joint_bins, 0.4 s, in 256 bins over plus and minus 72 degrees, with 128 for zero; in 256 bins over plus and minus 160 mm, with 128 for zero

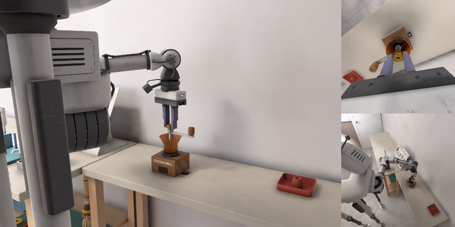R joints -79 101 81 110 -103 -95 -31, 661 176 169, 0 0 -100, 2 100 0, 27. Torso joints 600. Base. Camera -24 -544 425, 67 71 -21, 72 -69 -1

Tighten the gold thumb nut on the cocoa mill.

129 122 124 128 132 123 207 1 128 128 128 128
